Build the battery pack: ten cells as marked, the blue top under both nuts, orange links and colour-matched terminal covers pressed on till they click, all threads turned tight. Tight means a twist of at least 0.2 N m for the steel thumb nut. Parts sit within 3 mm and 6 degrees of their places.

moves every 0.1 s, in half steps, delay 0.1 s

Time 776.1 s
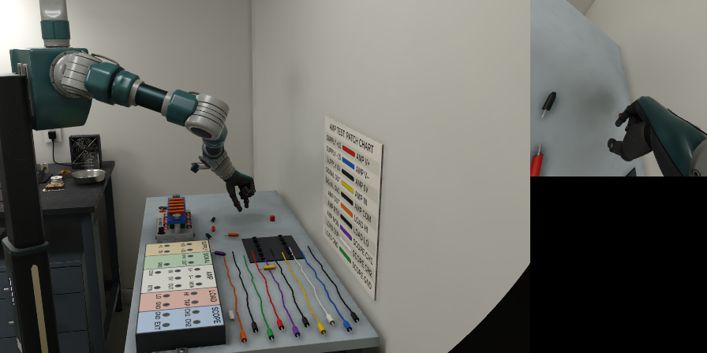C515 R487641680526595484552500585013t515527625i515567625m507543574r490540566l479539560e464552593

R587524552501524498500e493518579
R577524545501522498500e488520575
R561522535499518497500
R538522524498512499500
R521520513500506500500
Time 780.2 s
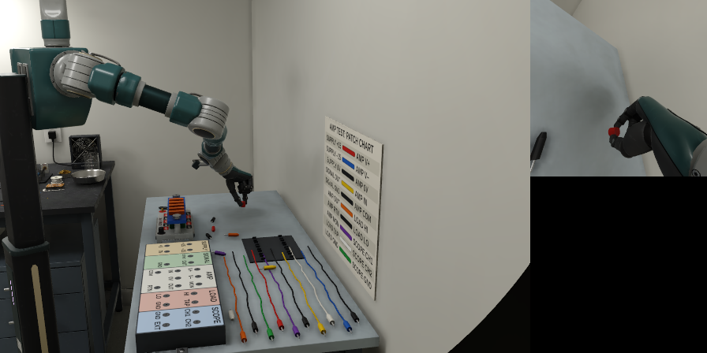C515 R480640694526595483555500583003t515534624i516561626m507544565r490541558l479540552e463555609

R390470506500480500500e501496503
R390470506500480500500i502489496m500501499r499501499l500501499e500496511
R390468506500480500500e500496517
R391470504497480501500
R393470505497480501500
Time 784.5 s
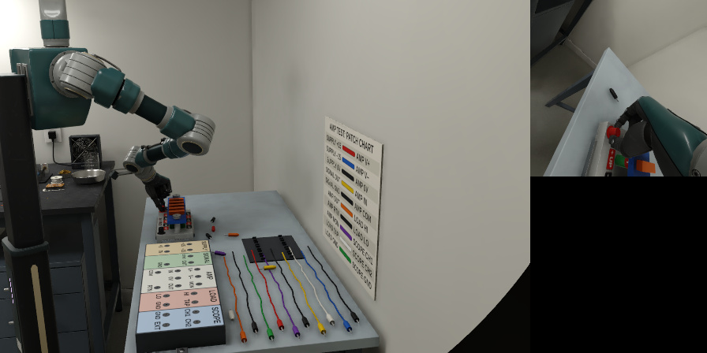C515 R411647699532595495509503600006t516532624i515561625m507545563r490543556l478542550e452570627

Rt500497500i500503500
Rt500496500i500504500m500499504r500499504l500499503
hold
Rt500498500m499499508r500498507l501498506
Rl500499503
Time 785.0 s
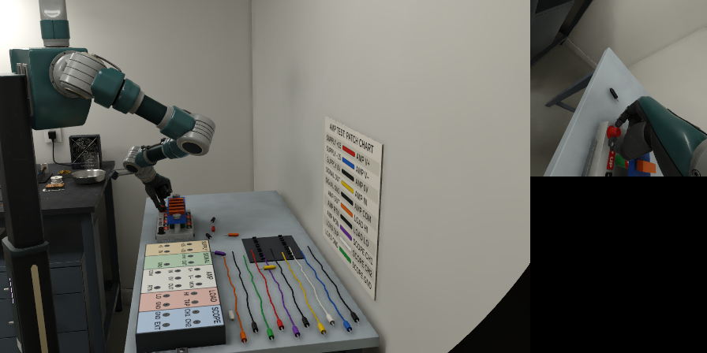C515 R411647699532595495509503600012t515528624i515566625m507544566r490542559l478541553e452570627

R497492501t500499500r500501503
R497480501m500500502r500500502l500500502
R499462502m500500502r500500502
R500448500m500500502
R507442494m500501502r500499501l501500502e520464497
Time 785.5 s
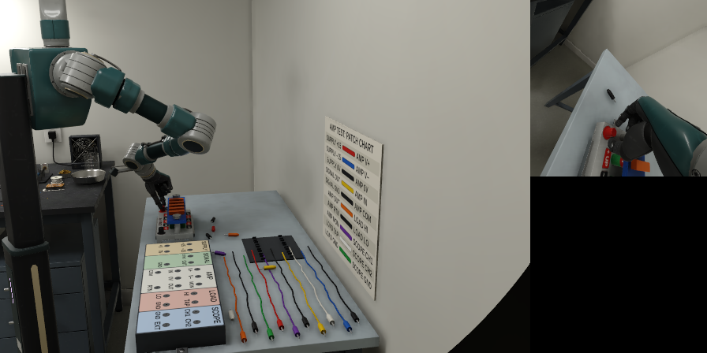C515 R411643699532595495509503600013t515527624i515567625m506543572r490541565l478540557e453568627

R518444488r500499501
R525458486
R527478485
R520494488
R507500494
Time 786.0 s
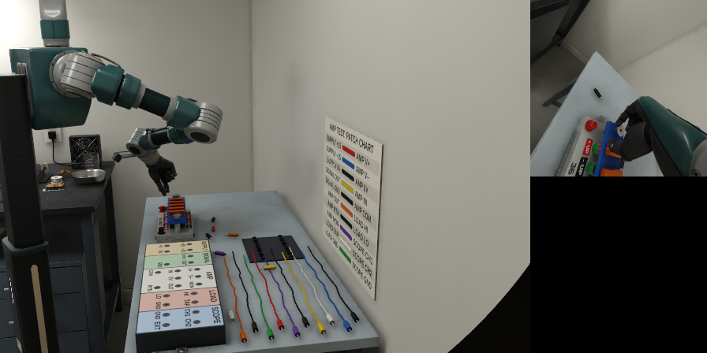C515 R416631696532595495509503600013t515527624i515567625m506544574r490540566l479539559e459560623

hold
hold
hold
R498500499i500501500
Rt515506500i499511501m500500505r500500501
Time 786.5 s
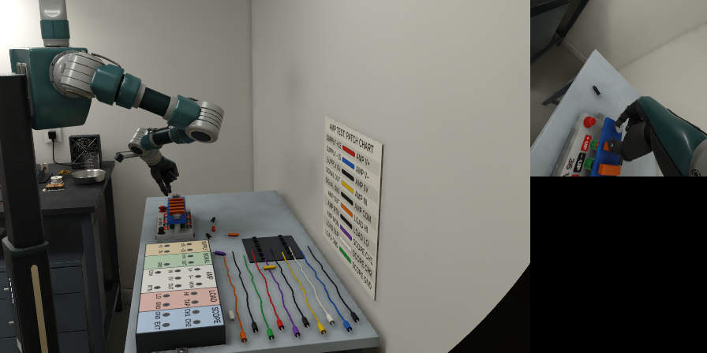C515 R417632696532595495509503600013t515527624i515567625m506544574r490540566l479540559e459560621

Rt539523492i501537497m498511532r500500517l500499506
Rt549542477i504557485m497554551r496527548l497506529
Rt535555462i510559474m495598528r493579546l487540544
Rt502557456i508534480m500596493r493597514l477574524
Rt490536471i507514489r496575483l483572497
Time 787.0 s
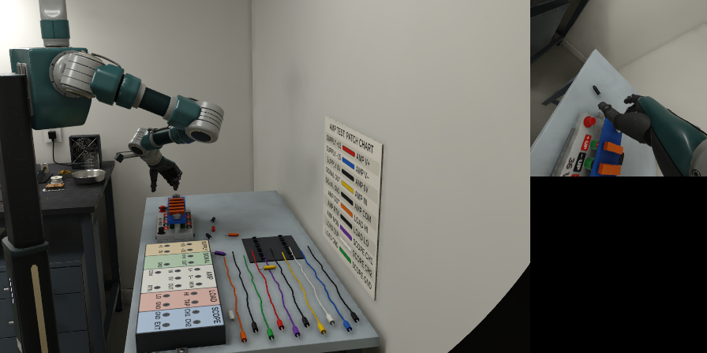C515 R417632696532595494509503600034t571576595i522632608m502619625r484591622l469559601e459560621

Rt492514489i503506494m503511492r500524488l496543483
Rt500497502i499494506m501491507r500504497l501510493
Rt498485510i492463523m499456520r501474514l502496503
Rt487472514i491429527m500413501r504432510l506462515
Rt474461508i495422514m502411464r507409476l514430496
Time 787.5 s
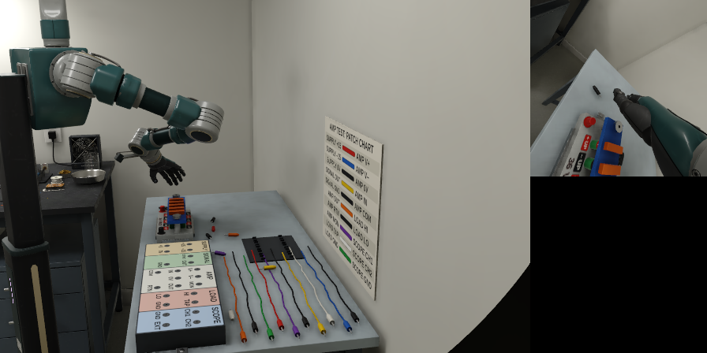C515 R417632696532595495509503600011t559592583i520617619m504619623r483622614l460613594e459560621

Rt467459495i499447501m503444453r506434450l516432467
Rt475471491i500478497m502483469r503473457l505462458
Rt487485494i500493498l505491473
Rm500499494r500499493l503500491
Rt497498499m500500495r500500495l501500497
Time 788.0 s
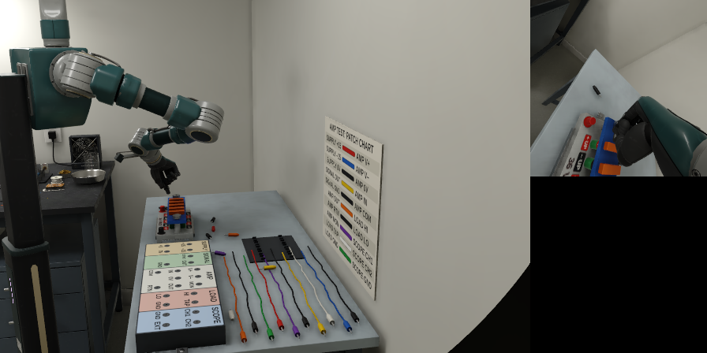C515 R417632696532595495509503600000t523546581i517551625m506543579r490540570l477538562e459560621

R503496497503498503500
R510492491509498510500i500498500
R522494483516498519500
R528502479520496525500
R531506476523496528500e513488397
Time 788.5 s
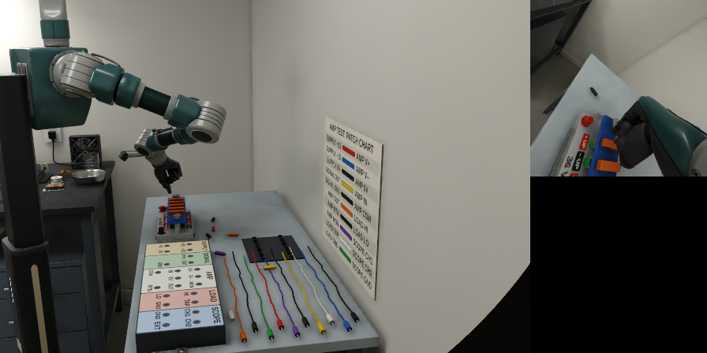C515 R420631694523597503507496600000t521544581i517547624m506543574r490540566l477539560e461558613

R530506478524496527500e506488403
R524508484519496523500
R515508489513496516500
R507506494508498507500
R501502498
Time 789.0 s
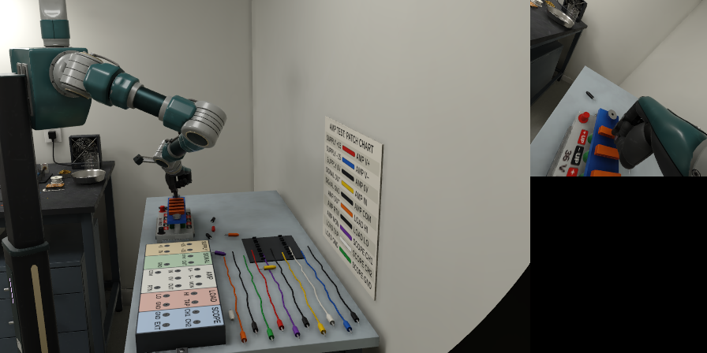C515 R426633689503598520506480598000t521544581i517547624m506543574r490540566l477539560e462556592

hold
hold
R497504501499500502500
R497510501
R497516501499500502500
R497516501
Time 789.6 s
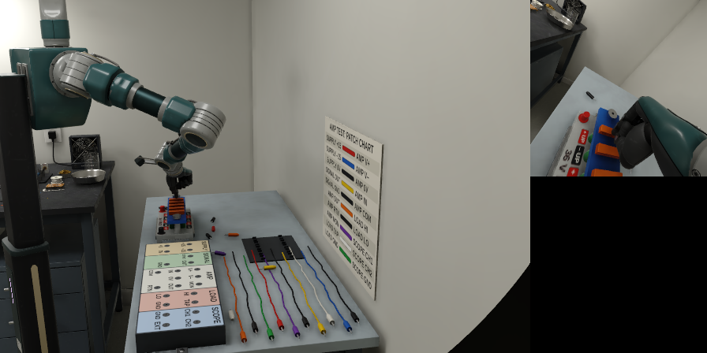C515 R427634689502598520506480598000t521544581i517547624m506543574r490540566l477539560e462557591

R497522497
R497526497
R497528497
R498528495i500503501
R498528495
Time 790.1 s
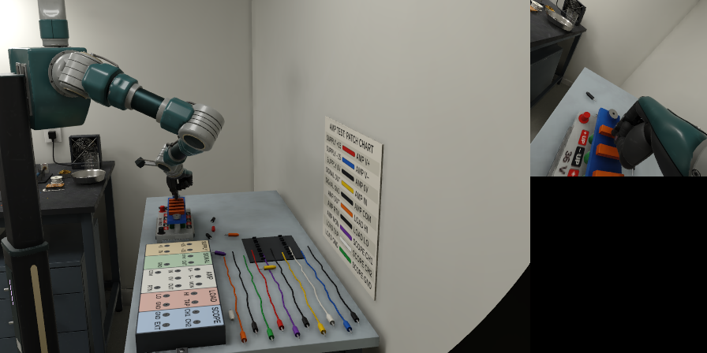C515 R427635690502598522506478597000t521544580i518545624m506543574r490540566l477539560e461558590

hold
Ri499504501
hold
R498524493
R500506483i499507502
R504488469498500499500
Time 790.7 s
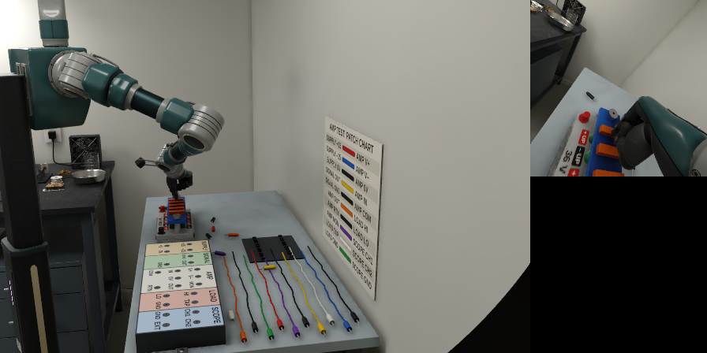C515 R426635689501598521506478597000t521544580i518546624m506543574r490540566l477539560e461558590

R505486459i499504501
R504490457498500499500i500502501
R498502471i500501500
R497510490
R497516501i500499500e499504502
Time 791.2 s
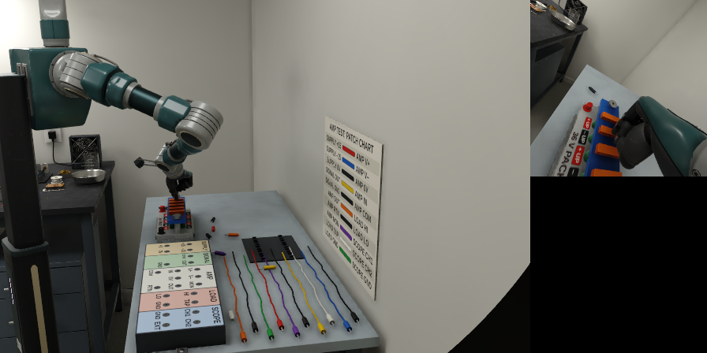C515 R428634681502598520506480598000t521544581i517548625m506543574r490540566l477539560e461555582

R499516502i500499500e498506506
R498522499e496510500
R499526497e494514500
R500528496498502499500i499504501e496512500
Re496512500
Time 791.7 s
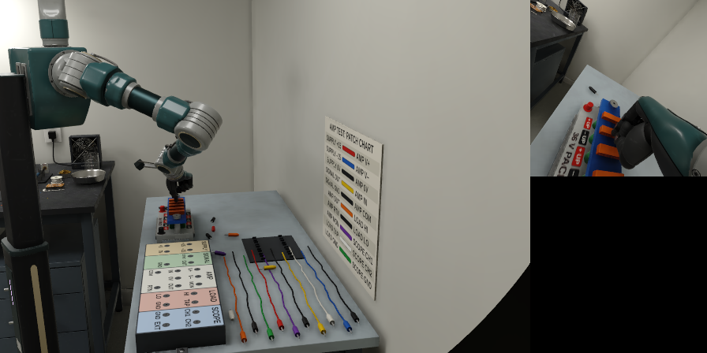C515 R428635681502598521506478598000t521544580i518545623m506543574r490540566l477539560e460556582

Ri499503501
R499526497i499504501
hold
hold
R500506483i499505502
R502488468498500499500
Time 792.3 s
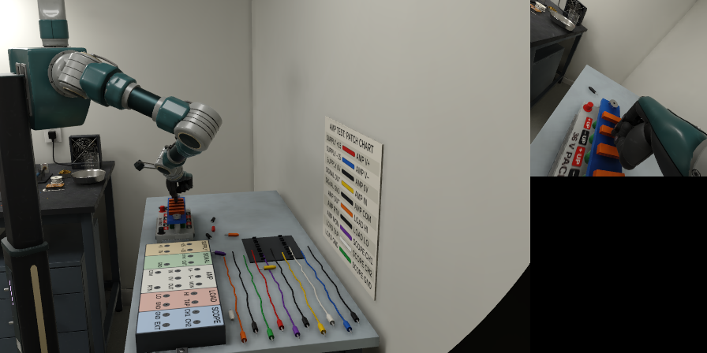C515 R428635681502598522506478597000t521544580i518545624m506543574r490540566l477539560e460556582

R507486460498500499500i499505501
R505490459i500501500
R500502474i500499500
R497510490
R497516501i500501500
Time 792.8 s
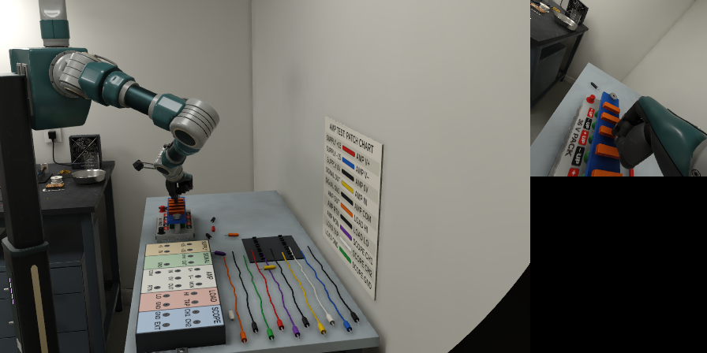C515 R429634672502598521506479598000t521544580i517548625m506543574r490540566l477539560e459553573

R499516502
R499522497
R500526496i499503501
R498528495i499504502
R498528495496502499500
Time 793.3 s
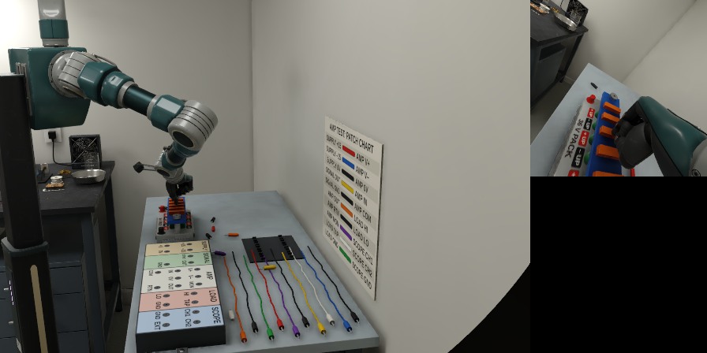C515 R429635673502598522505478597000t521544581i518546624m506543574r490540566l477539560e458554573

R498528495i499503501
hold
hold
R500506483
R502488467497500501500i499504501
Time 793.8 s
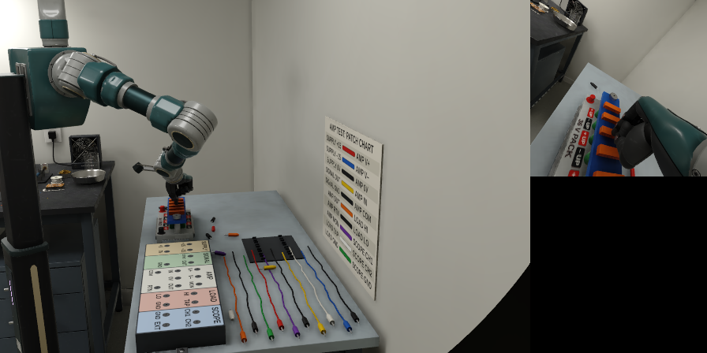C515 R429635673502598522506478597000t521544581i517547624m506543574r490540566l477539560e458554573

R507486460498500499500i500503501
R505492459i500497499
R500504474i501496499
R497510490i501497499
R497514501e502502505
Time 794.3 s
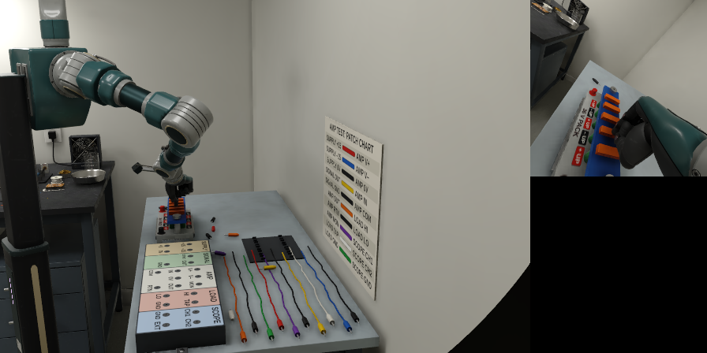C515 R430634664502598521506479598000t521544581i517547624m506543574r490540566l477539560e456550565

R499518502
R498520499i499502501
R498526495
R497526497
R499528497i499505502
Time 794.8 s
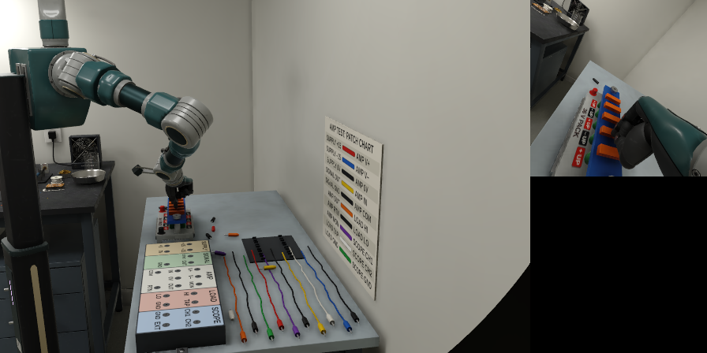C515 R430635664502598522506478597000t521544580i518544623m506543574r490540566l477539560e456551565

Ri499505502
hold
Ri499507502
Ri498508503
R498524493i499507502
R501506481
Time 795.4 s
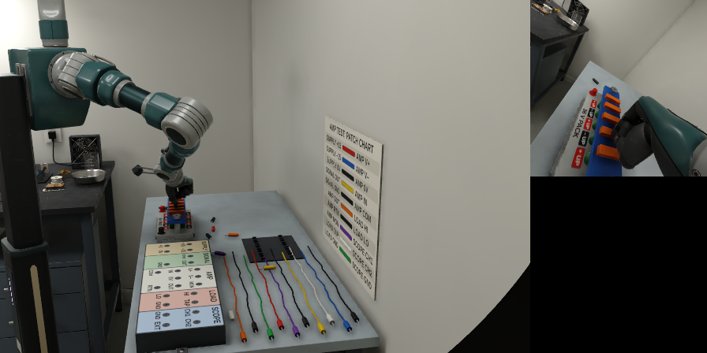C515 R430635665502598522506478597000t521544581i518544623m506543574r490540566l477539560e456551565

R504488469i499506502
R507486462i499504502
R505492461i500499500
R502504473i500497499
R499510491i501496499
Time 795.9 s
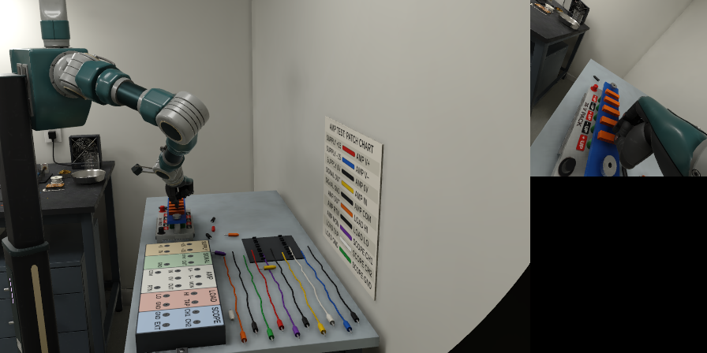C515 R432633657502598520506479598000t521544581i517552626m506543574r490540566l477539560e453547558

R497514501
R497516503
R496520499
R497524497
R497526497i499503501
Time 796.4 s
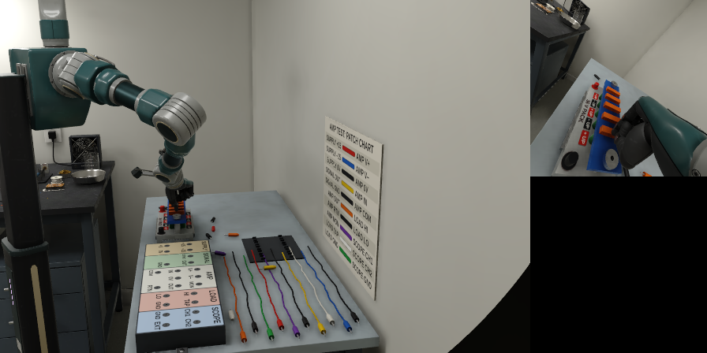C515 R432635656502598521506479598000t521544580i518546624m506543574r490540566l477539560e452548557

R497526497
Ri499504501
hold
hold
hold
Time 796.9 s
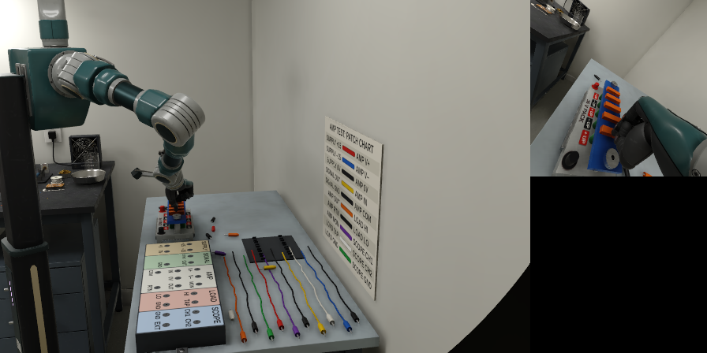C515 R432635656502598522506478597000t521544580i518545624m506543574r490540566l477539560e452548557

R493498495498504499500
R485478488498508499500i499505502
R471484476500516500500i499505501
R460506459500524500500i500502501
R453528449498528499500i500499500e478520480
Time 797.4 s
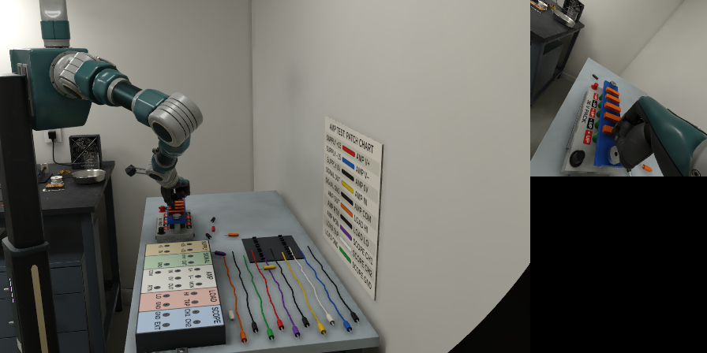C515 R428633652504598521514479597000t521544581i517548625m506543574r490540566l477539560e450547554

R457538451498528499500e483524489
R469540469498520499500
R482538484500512500500
R493528495
R496520499
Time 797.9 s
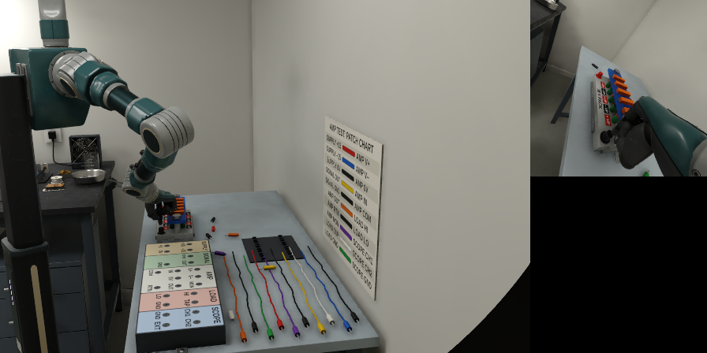C515 R421643643507598520531479593000t521544580i517547624m506543574r490540566l477539560e446554552

R497516501
R497518501
R497520497i500502501
R497524497
R497526497
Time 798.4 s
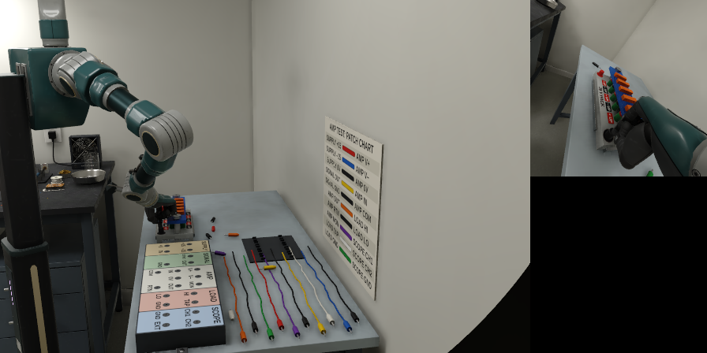C515 R421645643508597521531478592000t521544580i517546624m506543574r490540566l477539560e445556553

Ri499503501
hold
Ri499504501
hold
R499526497
R497522501i499505502
R493506519497500501500i499505502
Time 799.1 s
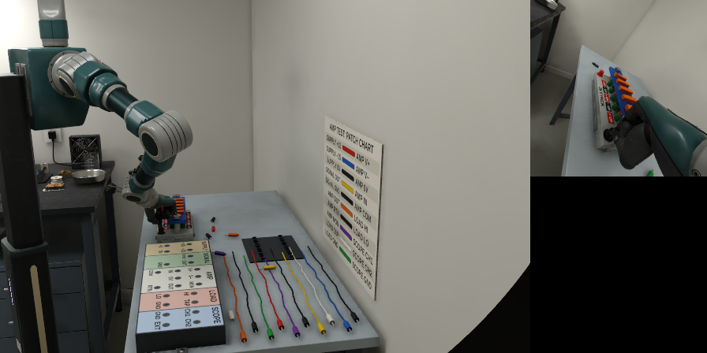C515 R421645643508597522531477592000t521544580i518546624m506543574r490540566l477539560e445556552

R488488542
R482482579500500500500e518536552
R480480600i500501500e524544576
R479486608i500498499
R479488608498500499500
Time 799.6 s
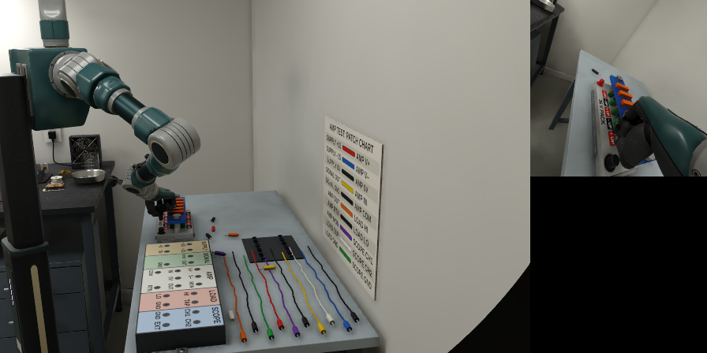C515 R418642657507597521531478592000t521544581i517550625m506543574r490540566l477539560e449564563

R479490608i500498500
R478492605498500499500e507538602
R478494605e504530605
R479498603
R484510578
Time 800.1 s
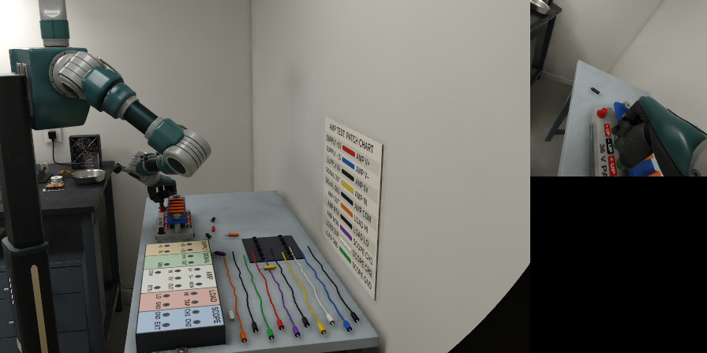C515 R414640686507598520531479593000t521544581i517548625m506543574r490540566l477539560e451575590

R488522547500500500500
R493522519
R496516505
R498516499
R496518499
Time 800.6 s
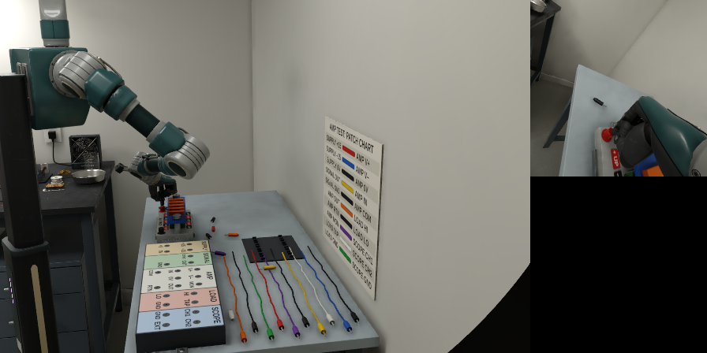C515 R412644697507598519531479593000t521544581i517548625m506543574r490540566l477539560e449580601

R497520497i500499500
R497526497
R497528497i500501500
R495526496496500500500
hold
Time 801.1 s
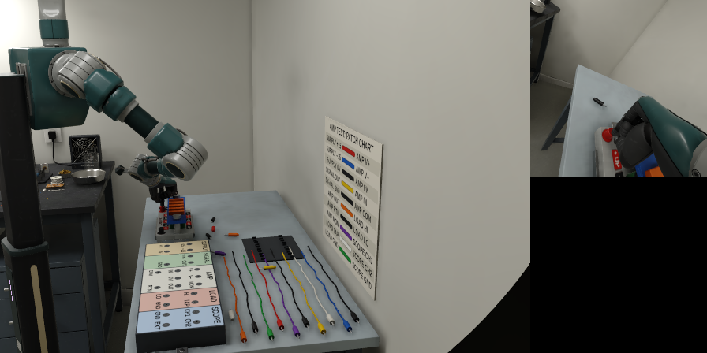C515 R412645698508597521531477592000t521544580i518545624m506543574r490540566l477539560e448581600

hold
R496494499497500501500e508492501
R496462500500500500500i499503501e516480502
R494428509i499503501e520474508
R489414511i500502501e520472514
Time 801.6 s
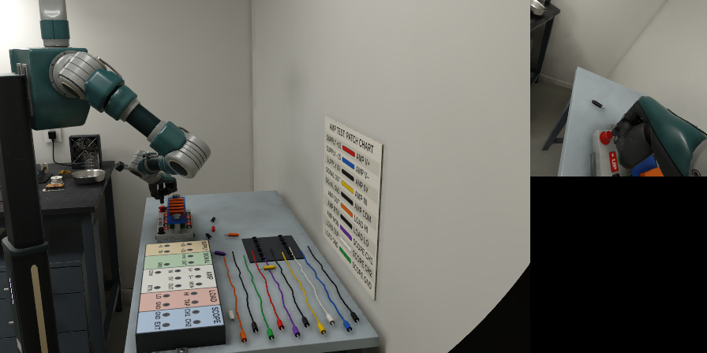C515 R412640698507598521531478592000t521544580i518546624m506543574r490540566l477539560e450579601

R483412517e518474526
R480416522e514476536
R480428524e511482539
R482442523e508486535
R485458516e505488526
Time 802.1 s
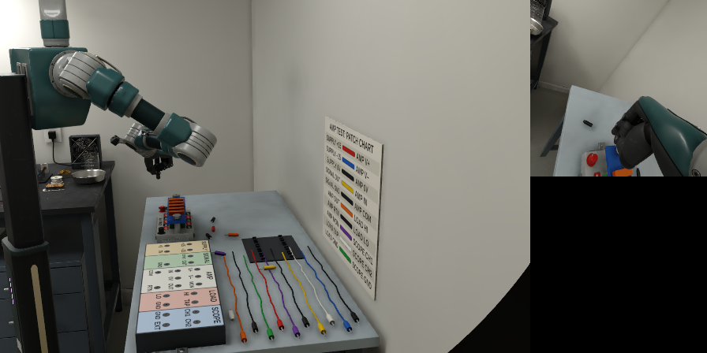C515 R408619703507597521531478592000t521544581i518548625m506543574r490540566l477539560e454573608

R489470511e504490517
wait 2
R497500501
hold
Ri500501500
Rt500500508i499509503m500500504r500500501
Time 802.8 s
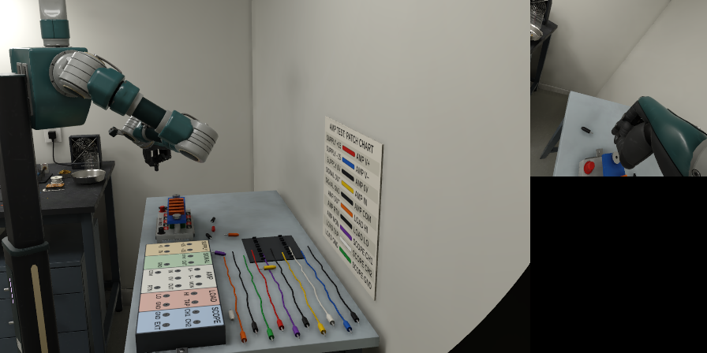C515 R407614705507597521531478592000t521544581i518548625m506543574r490540566l477539560e454572613

Rt498491529i499528505m499505522r500499514l501498505
Rt496467542i501544503m498527543r499513541l501501526
Rt495449533i503541499m498552544r498544553l497525546
Rt496454514i504531495m499555526r498560539l493560537
Rt498473499i503517496m500533506r499552514l493557517
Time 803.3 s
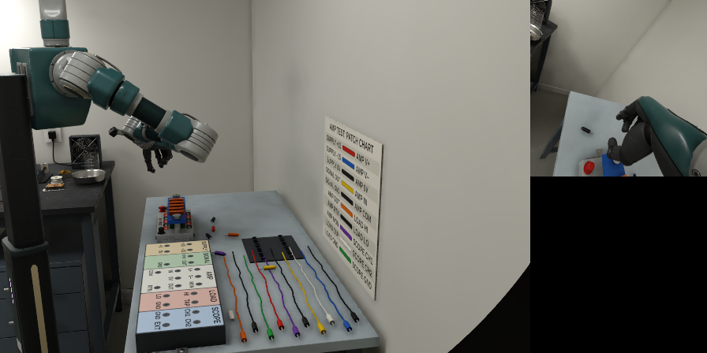C515 R407614705507597521531478592049t517515624i518589628m504568619r489553608l477540589e454572613

Rm500516499r500524500l498537497
Rt500496499r500512498l500516494
Rr500505499
hold
hold
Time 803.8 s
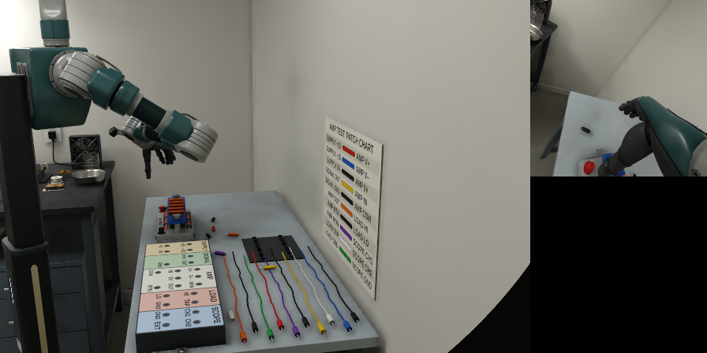C515 R407614705507597521531478592096t515488623i521606624m504606625r488606622l472602604e454572613

hold
hold
hold
hold
hold
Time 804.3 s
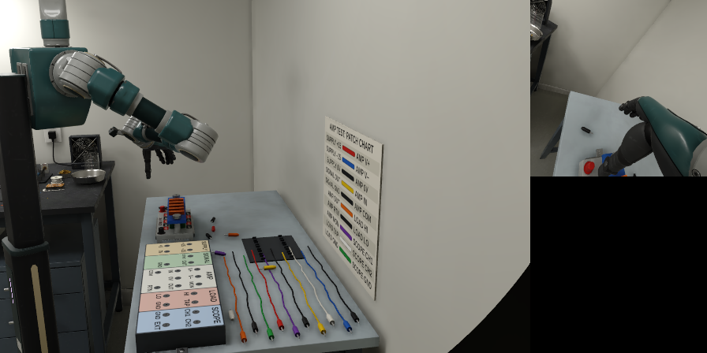C515 R407614705507597521531478592096t515488623i521606624m504606625r488606622l472602603e454572613

hold
hold
hold
hold
hold
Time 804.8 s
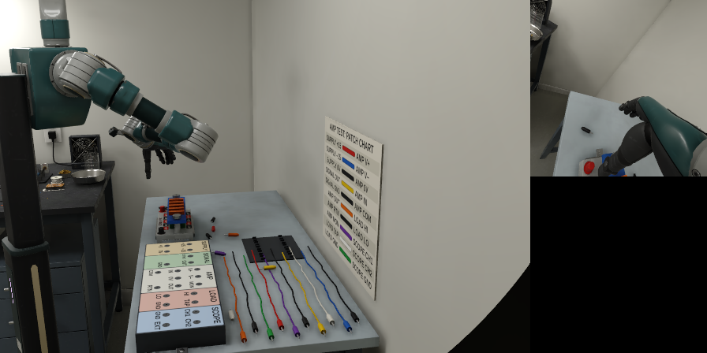C515 R407614705507597521531478592096t515488623i521606624m504606625r488606622l472602603e454572613

done
